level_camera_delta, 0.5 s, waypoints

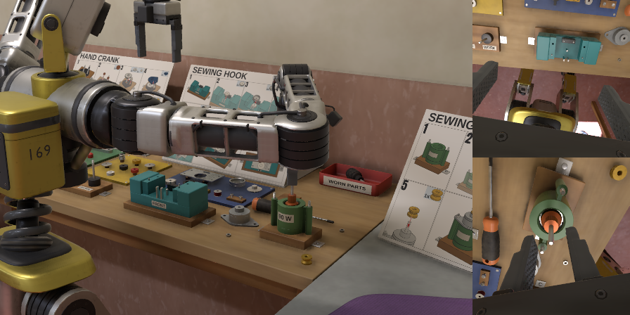R 117 465 1306, 0 100 0, -6 0 -100, 32. L -181 241 1524, 0 100 0, 75 0 -67, 110. Base. Camera 608, 0 31 95, 100 0 0

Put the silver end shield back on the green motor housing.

R421521564500429500500 L500500500 B500500500
